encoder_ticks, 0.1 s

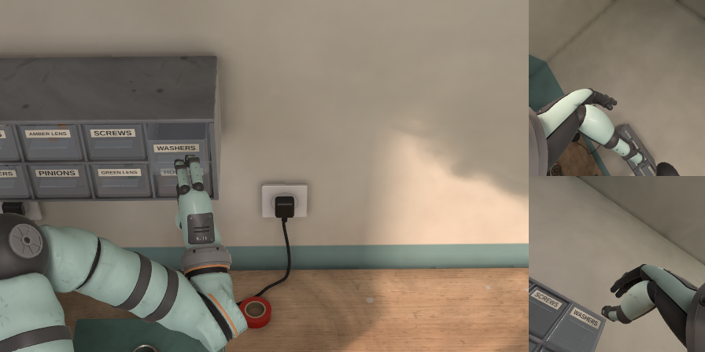R joints 120 41 126 126 131 141 7, 319 -617 1413, 85 -50 -14, 4 -20 98, 26, tips 12 20 104, 18 58 105, 4 59 105. L joints 25 111 27 144 -125 24 -8, 269 103 1578, 10 -98 16, -99 -10 3, 81, tips 13 10 103, 18 -89 104, 3 -89 105. Torso joints 421. Camera -377 -83 2245, 51 -51 -69, -71 -70 -1
3415,2510,3483,3483,3535,3658,2125,26,12,20,104,18,58,105,4,59,105,2335,3310,2361,3684,631,2319,1958,81,13,10,103,18,-89,104,3,-89,105,421

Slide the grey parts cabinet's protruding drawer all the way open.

3354,2494,3568,3455,3639,3662,2019,26,13,19,104,18,59,105,4,59,106,2336,3309,2361,3684,632,2321,1955,81,13,10,103,18,-89,104,3,-89,105,421
